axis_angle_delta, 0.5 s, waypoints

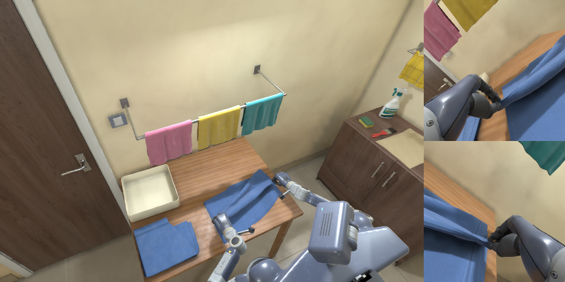R 580 -258 846, 47 0 -88, 88 0 47, 0, tips 15 42 125, 22 54 127, 3 50 125, -12 47 121, -28 49 110. L 479 171 873, 48 0 -88, -88 0 -48, 0, tips 16 -36 125, 21 -51 126, 9 -51 126, -12 -47 122, -28 -49 109. Base. Camera -81 491 2159, 63 -30 -72, -43 -90 0

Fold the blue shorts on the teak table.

right position: -0.9 0.0 -1.3; rotation: -0.04 -1.00 0.04 1.4; thumb: 0.5 3.7 -2.1; index: -0.3 -2.5 -1.2; middle: 0.2 -0.9 -0.6; ring: 0.0 0.0 0.0; little: 0.0 0.1 0.0
left position: -1.8 -0.1 -2.5; rotation: 0.02 -1.00 -0.05 1.3; thumb: 0.5 -4.0 -2.1; index: -0.2 2.4 -1.2; middle: -0.4 1.3 -0.7; ring: 0.0 0.0 0.0; little: 0.0 0.0 0.0
base: 0.0 0.0 0.0
